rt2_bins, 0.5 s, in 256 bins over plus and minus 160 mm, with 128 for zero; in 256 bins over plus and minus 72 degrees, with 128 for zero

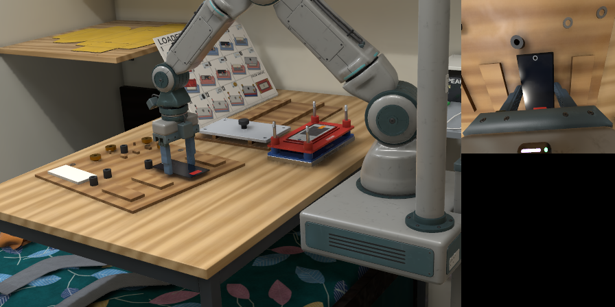R 578 104 867, 0 0 -100, -13 -99 0, 65. Base. Camera -539 1342 1461, 58 -75 -33, -80 -59 -7

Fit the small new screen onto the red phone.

0 116 111 157 128 128 140 127 128 128 128
